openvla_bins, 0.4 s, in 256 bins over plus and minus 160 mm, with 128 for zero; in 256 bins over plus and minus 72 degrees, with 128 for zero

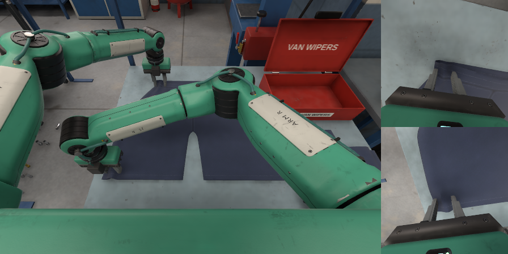R -258 139 580, 0 57 82, 100 0 0, 34. L -140 -203 817, 0 57 82, 100 0 0, 35. Base. Head 0 55. Camera 570, 0 -57 -82

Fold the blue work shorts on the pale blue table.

130 128 128 128 128 128 65 130 128 128 128 128 128 67 128 128 128 128 128
